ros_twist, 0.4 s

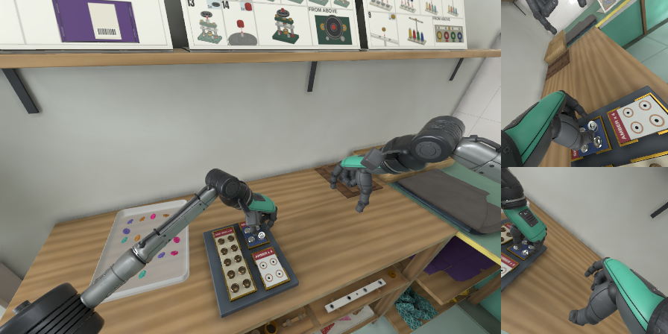R 491 -288 201, 0 -1 -100, 97 26 0, 49, tips 15 3 125, 15 91 125, 6 43 74, -10 40 66, -22 39 60. L 519 -87 63, 0 1 -100, -40 92 1, 13, tips 15 -27 125, 15 -67 126, 6 -43 74, -10 -40 66, -22 -39 60. Base. Head -6 26. Camera 145 -10 522, 83 -9 -54, -10 -99 1

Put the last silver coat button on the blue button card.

right_twist: {linear: {x: 0.000, y: 0.000, z: 0.000}, angular: {x: 0.00, y: 0.00, z: 0.00}}
right_gripper: {position: 0.050}
right_thumb: {thumb_x: 0.000, thumb_y: 0.000, thumb_z: 0.000}
right_index: {index_x: 0.000, index_y: 0.000, index_z: 0.000}
right_middle: {middle_x: 0.000, middle_y: 0.000, middle_z: 0.000}
right_ring: {ring_x: 0.000, ring_y: 0.000, ring_z: 0.000}
right_little: {little_x: 0.000, little_y: 0.000, little_z: 0.000}
left_twist: {linear: {x: 0.001, y: -0.002, z: -0.008}, angular: {x: 0.01, y: 0.01, z: -1.19}}
left_gripper: {position: 0.014}
left_thumb: {thumb_x: 0.000, thumb_y: 0.000, thumb_z: 0.000}
left_index: {index_x: 0.000, index_y: 0.000, index_z: 0.000}
left_middle: {middle_x: 0.000, middle_y: 0.000, middle_z: 0.000}
left_ring: {ring_x: 0.000, ring_y: 0.000, ring_z: 0.000}
left_little: {little_x: 0.000, little_y: 0.000, little_z: 0.000}
cmd_vel: {linear: {x: 0.000, y: 0.000}, angular: {z: 0.000}}
head: {pan: 0.00, tilt: 0.00}
